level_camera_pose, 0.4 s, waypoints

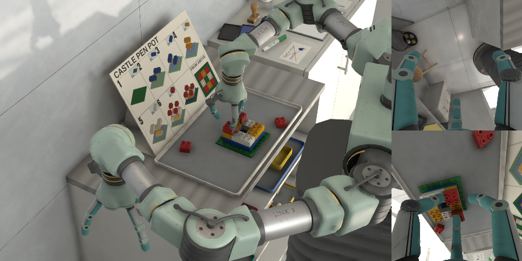R 97 1274 1539, -2 100 6, -24 -6 97, 52, tips 0 -35 146, 29 16 146, -29 16 146. L -170 1112 970, 0 100 0, 31 0 95, 142, tips 0 82 147, 71 -41 147, -71 -41 147. Base. Camera 2171, 0 65 76, 100 0 0
R524819635498600506476494597052t500500500i500500500m500500500 L458778493500600500531500595142t500500500i500500500m500500500 B500500500

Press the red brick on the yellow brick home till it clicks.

R522821643497599512476487596071t500492501i509506501m492505501
